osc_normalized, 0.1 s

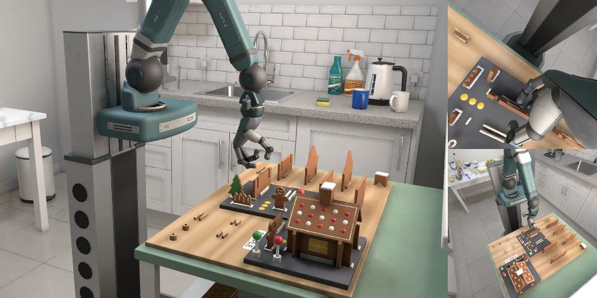R 437 2 105, 61 -8 -79, -78 10 -62, 22, tips 16 11 113, 22 58 116, 6 37 85. Base. Camera 886 -1111 489, -43 86 -28, 89 45 2

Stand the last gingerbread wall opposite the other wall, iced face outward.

[0.000, 0.000, 0.000, 0.000, 0.000, 0.000, 0.65, 0.000, 0.000, 0.000, -0.003, -0.021, -0.007, 0.000, -0.003, 0.011, 0.000, 0.000, 0.000]
